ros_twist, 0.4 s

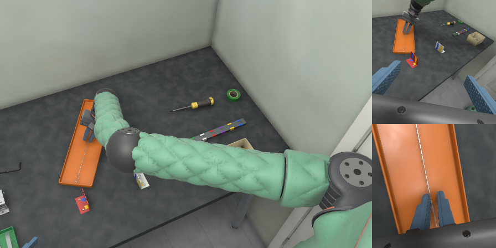R 905 -538 23, 33 32 -89, 91 16 39, 13. L 765 -10 284, -12 -89 -44, -99 13 1, 110. Camera 418 284 1357, 7 -60 -80, -97 -22 8

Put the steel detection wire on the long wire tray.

right_twist: {linear: {x: -0.013, y: -0.015, z: 0.101}, angular: {x: 0.00, y: 0.00, z: 0.00}}
right_gripper: {position: 0.036}
left_twist: {linear: {x: 0.001, y: 0.000, z: -0.001}, angular: {x: 0.00, y: 0.00, z: 0.00}}
left_gripper: {position: 0.110}
